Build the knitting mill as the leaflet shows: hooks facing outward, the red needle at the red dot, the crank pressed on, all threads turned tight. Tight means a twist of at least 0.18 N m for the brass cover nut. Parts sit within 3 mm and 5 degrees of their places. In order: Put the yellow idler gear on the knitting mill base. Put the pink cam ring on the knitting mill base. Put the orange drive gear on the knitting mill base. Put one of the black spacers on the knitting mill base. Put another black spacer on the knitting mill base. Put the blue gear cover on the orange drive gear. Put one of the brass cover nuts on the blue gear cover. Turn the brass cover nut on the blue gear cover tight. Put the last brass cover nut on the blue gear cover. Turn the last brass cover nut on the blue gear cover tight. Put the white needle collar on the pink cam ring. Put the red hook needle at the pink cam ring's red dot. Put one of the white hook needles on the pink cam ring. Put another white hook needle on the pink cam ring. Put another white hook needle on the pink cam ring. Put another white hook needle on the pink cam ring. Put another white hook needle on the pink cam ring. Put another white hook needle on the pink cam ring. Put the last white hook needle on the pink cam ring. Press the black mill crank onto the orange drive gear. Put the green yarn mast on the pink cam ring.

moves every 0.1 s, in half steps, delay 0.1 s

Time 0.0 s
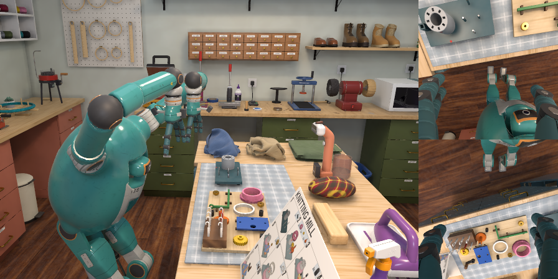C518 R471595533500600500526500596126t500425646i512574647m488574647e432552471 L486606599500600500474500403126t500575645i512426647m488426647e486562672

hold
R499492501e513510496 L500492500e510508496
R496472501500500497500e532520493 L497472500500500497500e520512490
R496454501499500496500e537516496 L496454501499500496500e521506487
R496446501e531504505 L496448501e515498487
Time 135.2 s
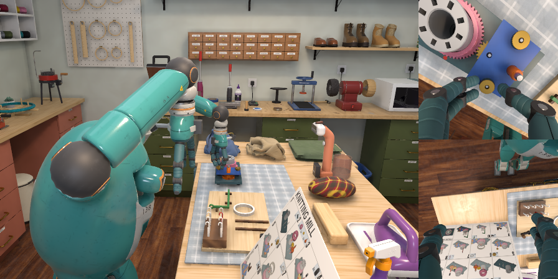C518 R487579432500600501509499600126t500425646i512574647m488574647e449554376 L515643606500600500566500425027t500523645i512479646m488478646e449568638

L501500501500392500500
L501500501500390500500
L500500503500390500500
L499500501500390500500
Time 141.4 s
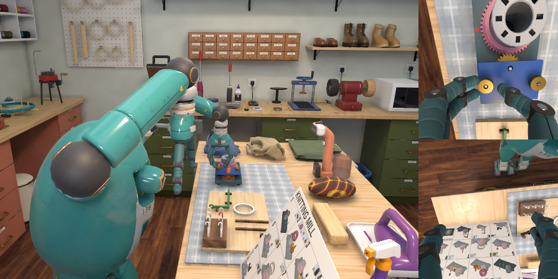C518 R487579432500600501509499600126t500425646i512574647m488574647e449554376 L515643606500600500600500509027t500523646i512478646m488479646e449568638

L499500501500390500500
L499502501500390500500
L499502501500392500500
L499504501500390500500
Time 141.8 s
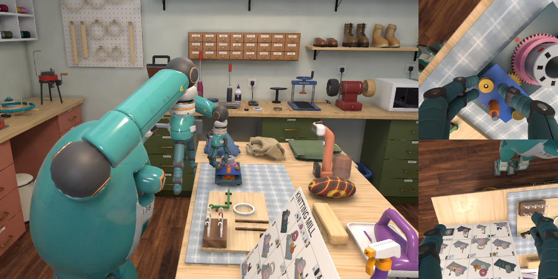C518 R487579432500600501509499600126t500425646i512574647m488574647e449554376 L514644606500600501561499579027t500523646i512478646m488479646e449568638

L497508500500390500500
L499510499500390500500
L499508499500396500500t500496500i500503500m500503500
L500506500500432500500t500495500i500505500m500505500
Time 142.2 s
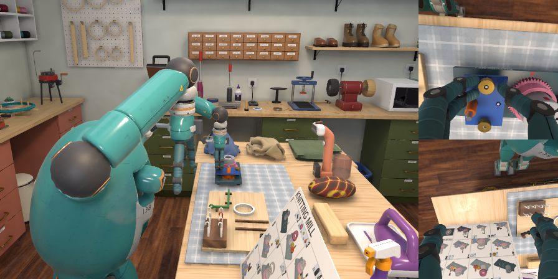C518 R487579432500600501509499600126t500425646i512574647m488574647e449554376 L514645606500600501483499598027t500523646i512478646m488479646e449569638

L500504500500474500500
Lt500496499i500502500
Lt500490496i500507497m500506497
Li500508497m500507497
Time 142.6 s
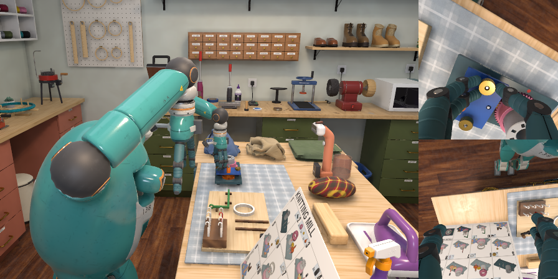C518 R487579432500600501509499600126t500425646i512574647m488574647e449554376 L514646606500600501462499593019t500518645i512482646m488483646e449569638

L500500500500506500500t500490496i500509497m500507497
L500500500500542500500t500489496i500509497m500507498
L500500500500584500500t500488496i500510497
L501500501500606500500m500507498
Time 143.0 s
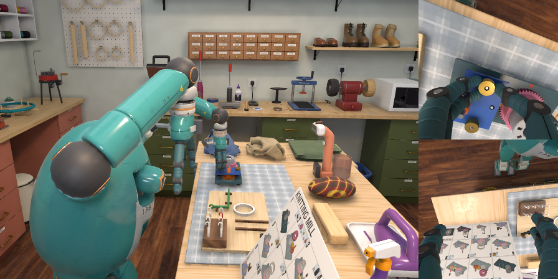C518 R487579432500600501509499600126t500425646i512574647m488574647e449554376 L514646606500600501494499600016t500517645i512482646m488484646e449569638

L501500501500610500500t500489496
L500500500500610500500e503494497
L500500500501610501500
L500500500500616500500
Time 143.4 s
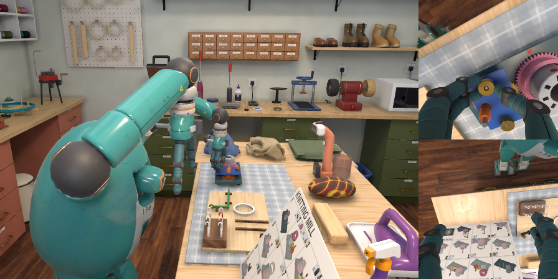C518 R487579432500600501509499600126t500425646i512574647m488574647e449554376 L515646606500600501569499573016t500516645i512482646m488484646e450568638

L501500501500614500500
L501500501500610500500
L501500501501610499500t500491497i500510497
L501500501501610499500
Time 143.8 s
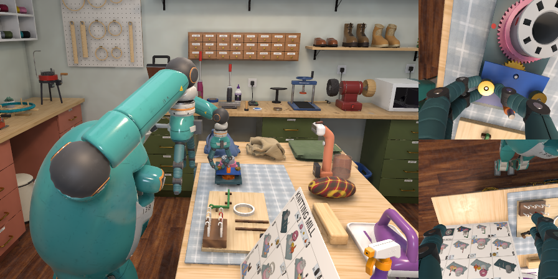C518 R487579432500600501509499600126t500425646i512574647m488574647e449554376 L515646605500600500600500497016t500516645i512482646m488484646e450569638

L500500503500610500500t500492497i500509497m500507498
L501500504500610500500
L503500503501608499500t500492497m500506498
L503500503501608499500t500492497i500507498
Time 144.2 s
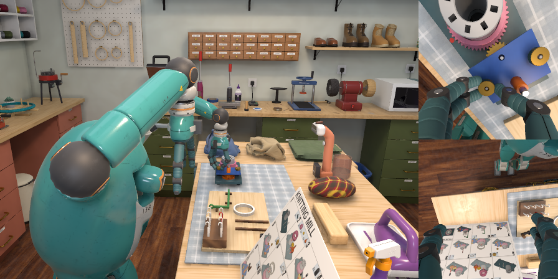C518 R487579432500600501509499600126t500425646i512574647m488574647e449554376 L514646605500600500565501424017t500517645i512482646m488484646e450569638

L503500503500610500500
L503500503500610500500
L503500503499610499500
L503500503500610497500
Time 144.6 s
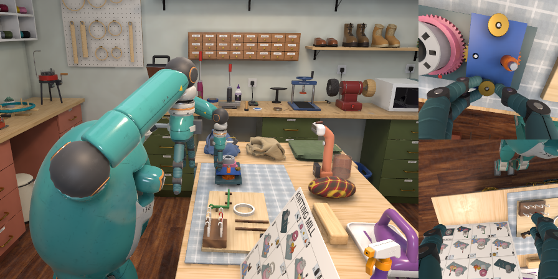C518 R487579432500600501509499600126t500425646i512574647m488574647e449554376 L514646605499600500487500401017t500517645i512483646m488484646e450569638

L504500502501610499500
L504500502500610500500
L503500500500604500500
L503500500499568499500
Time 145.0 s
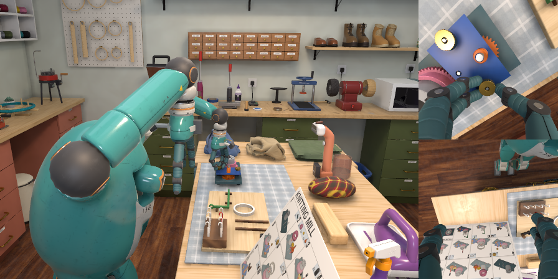C518 R487579432500600501509499600126t500425646i512574647m488574647e449554376 L513646606499600501419500441017t500517645i512483646m488484646e449569638

L503500500499526499500
hold
Lt500490496i500507498
Lt500492497i500506498m500504499
L504498499t500497499i500502500m500501500
L504496499500494500500t500501500i500499500m500499500
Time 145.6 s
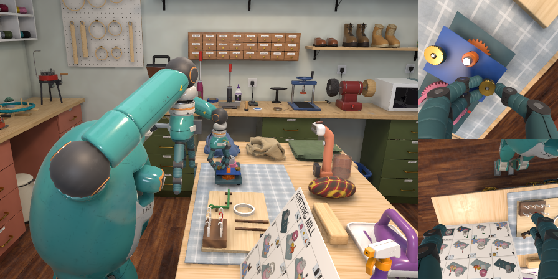C518 R487579432500600501509499600126t500425646i512574647m488574647e449554376 L513646606500600501413500451017t500518645i512483646m488484646e449568638

L504496499500458500500t500502500i500498500m500498500
L503494497500414500500t500503500i500496500m500497500
L503492497500394500500i500497500
L501492499500392500500i500499500
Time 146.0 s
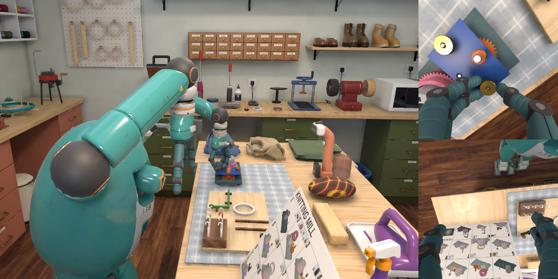C518 R487579432500600501509499600126t500425646i512574647m488574647e449554376 L514645605500600501441500419023t500521646i512480646m488482646e449569638

L501494499500390500500t500501500i500499500m500498500
L501494501500390500500
L501496501500392500500m500498500
L503498500501390499500
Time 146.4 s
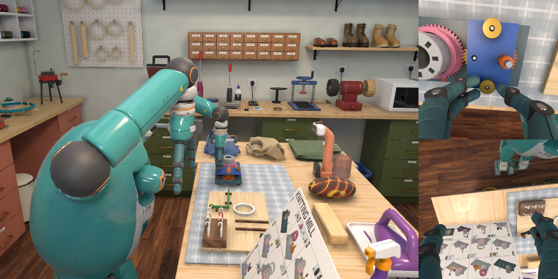C518 R487579432500600501509499600126t500425646i512574647m488574647e449554376 L514644606500600500520500402025t500522646i512479646m488480646e449568638

L503500500501390499500
L501500501500392500500
L500500503500390500500
L500502503500390500500
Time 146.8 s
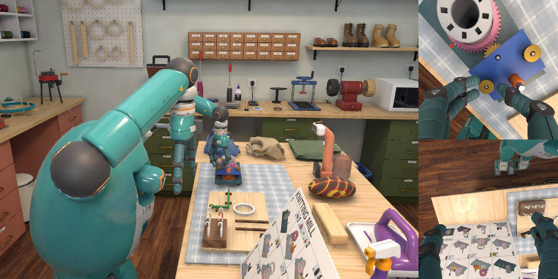C518 R487579432500600501509499600126t500425646i512574647m488574647e449554376 L515643606500600501586500448026t500522646i512479646m488479646e449569638

L499502501500390500500
L500500500500390500500
L501498501500392500500
L500500503500390500500
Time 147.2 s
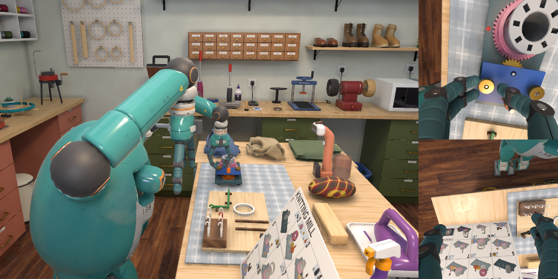C518 R487579432500600501509499600126t500425646i512574647m488574647e449554376 L515644606500600501596500529026t500522646i512479646m488479646e449569638

L499502501500390500500
L497502500500390500500
L497504500500390500500
L499508501500390500500
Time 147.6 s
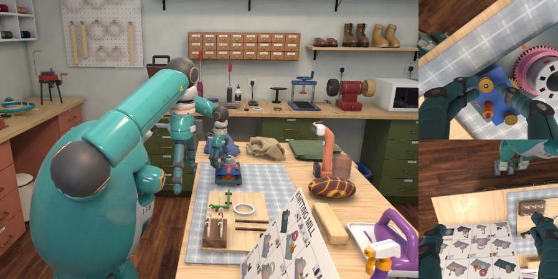C518 R487579432500600501509499600126t500425646i512574647m488574647e449554376 L514644606500600501543499590026t500522646i512479646m488479646e449569638

L500510500500392500500
L499508499500396500500t500496500i500503500m500502500
L499506499500432500500i500504500m500504500
Lt500496500i500504500
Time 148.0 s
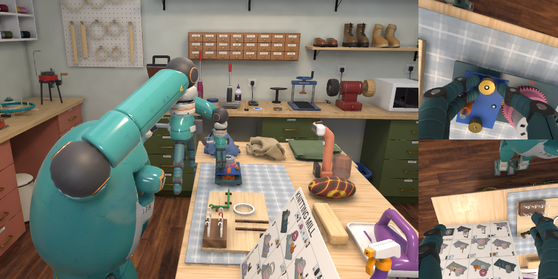C518 R487579432500600501509499600126t500425646i512574647m488574647e449554376 L514646606500600501467499595024t500521646i512480646m488480646e449569638

L500500500500496500500t500496499m500502500
Lt500489496i500508498m500507498
Lt500485494i500511496m500509497
L500500500501506499500t500487495i500510496m500508497
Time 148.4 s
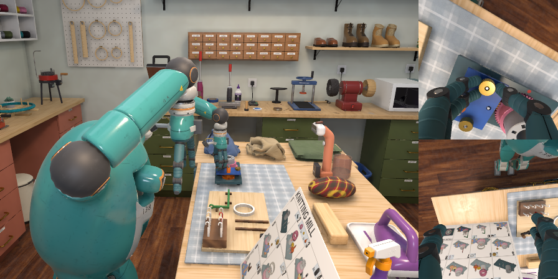C518 R487579432500600501509499600126t500425646i512574647m488574647e449554376 L514646606499600501463499593018t500517645i512482647m488483646e449569638

L501500501501542499500i500510497
L503500500500584500500t500490496i500508497m500506498
L503500500500604500500t500491497i500508498m500505499
L503500500500610500500t500492497
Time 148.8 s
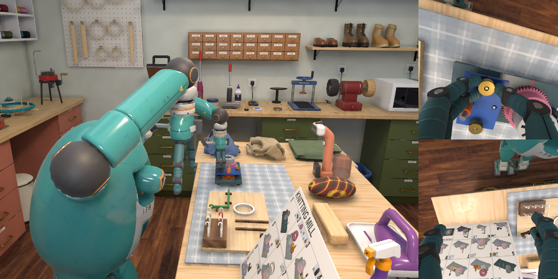C518 R487579432500600501509499600126t500425646i512574647m488574647e449554376 L514646606500600501504499600017t500517645i512482646m488484646e449569638

L503500500500610500500i500507498m500504499
L503500500500610500500t500493498
L501500501500610500500t500494498
L501500501500610500500
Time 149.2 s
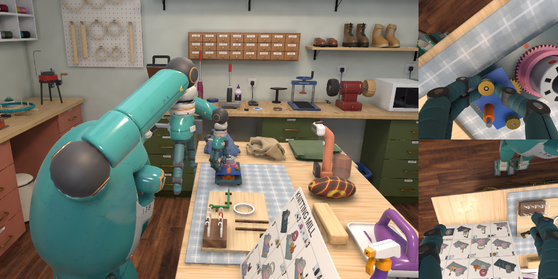C518 R487579432500600501509499600126t500425646i512574647m488574647e449554376 L515646606500600500577500564017t500517645i512482647m488483646e449570638

L500500500501610499500
L500500500501610499500e503494497
L501500501501610501500
L501500501500608500500
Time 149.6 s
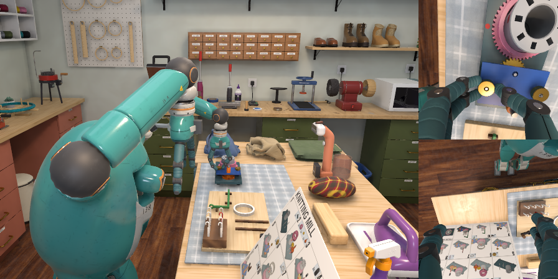C518 R487579432500600501509499600126t500425646i512574647m488574647e449553376 L515646606500600501599500486017t500517645i512482647m488483646e450569638

L501502501500608500500
L501500501501610499500
L501500501501610499500
L501500501500610500500
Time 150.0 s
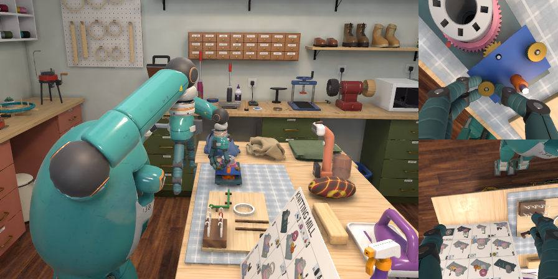C518 R487579432500600501509499600126t500425646i512574647m488574647e449554376 L514646605500600501557501418017t500517645i512482647m488483646e450569638

L501500501500610500500
L501500501500610500500
L501500501500610500500
L501500501500610500500i500505499m500504499
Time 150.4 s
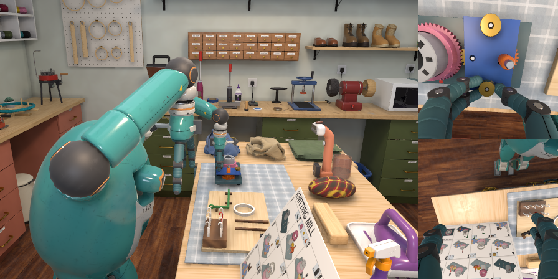C518 R487579432500600501509499600126t500425646i512574647m488574647e449554376 L514646605499600501477501403017t500518645i512483646m488483646e450569638

L501500501499610499500
L501500501499604499500
L501500501500568500500
Lt500494498i500504498m500502499
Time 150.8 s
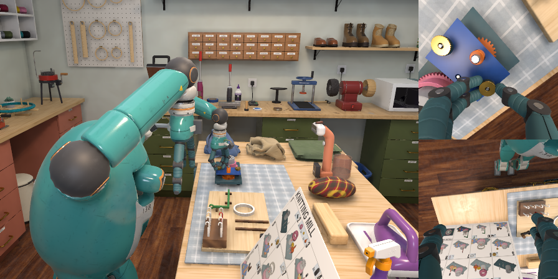C518 R487579432500600501509499600126t500425646i512574647m488574647e449553376 L514646606500600500416500446017t500518646i512483647m488484646e449569638

L503500500500504500500
hold
Lt500495498i500503499
Lt500498500i500501500m500501500
L503498500500494500500t500501500i500499500m500499500
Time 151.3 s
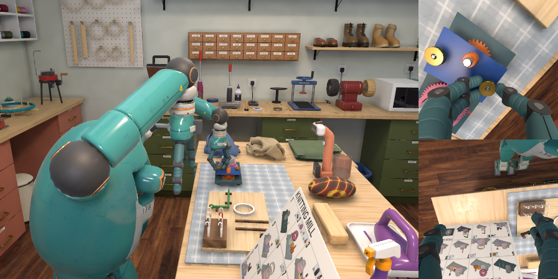C518 R487579432500600501509499600126t500425646i512574647m488574647e449553376 L514646606499600501413500451018t500519646i512483646m488484646e449569638

L501496499500458500500t500502500i500498500m500498500
L501494499501416499500t500503499i500496500m500496500
L501492499500394500500
L501492499500390500500
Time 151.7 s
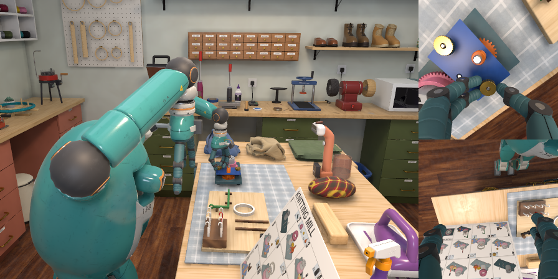C518 R487579432500600501509499600126t500425646i512574647m488574647e449553376 L514645605500600501441501419024t500522646i512481646m488481646e449569638

L501494501500390500500t500501500
L501496501500390500500m500499500
L503498500500392500500
L501500499500392500500
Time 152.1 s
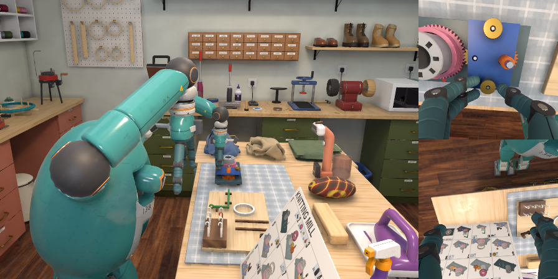C518 R487579432500600501509499600126t500425646i512574647m488574647e449553376 L514644606500600501520501402026t500523645i512479646m488480646e449569638

L500500500500390500500
L500500503500390500500
L501500501500390500500
L501500501500390500500
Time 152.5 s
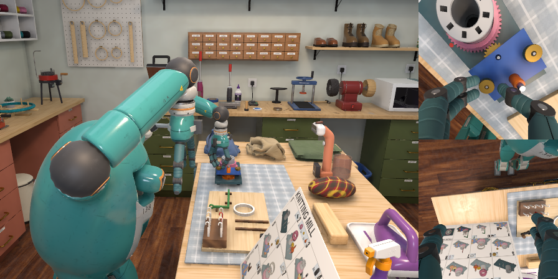C518 R487579432500600501509499600126t500425646i512574647m488574647e449553376 L515644606500600500586500449027t500523645i512479646m488479646e449569638

L501500501500390500500
L500500503500390500500
L499500501500390500500
L499500501500390500500
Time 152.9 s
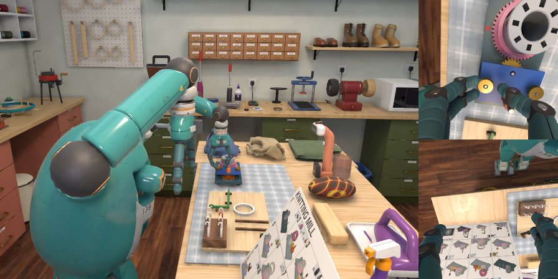C518 R487579432500600501509499600126t500425646i512574647m488574647e449553376 L515644606500600500596500529027t500523645i512479646m488479646e449569638

L499500501500390500500
L499502501500392500500
L497504500500392500500
L499508499500392500500
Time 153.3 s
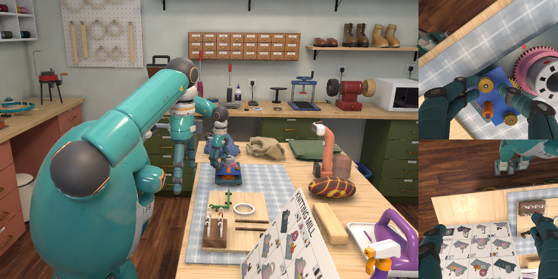C518 R487579432500600501509499600126t500425646i512574647m488574647e449554376 L514644606500600501543499590027t500523645i512479646m488479646e449569638

L500510500500390500500
L500510500500394500500t500497500i500503500m500502500
L499506501500432500500t500495500i500504500m500504500
L497502500500476500500i500504500
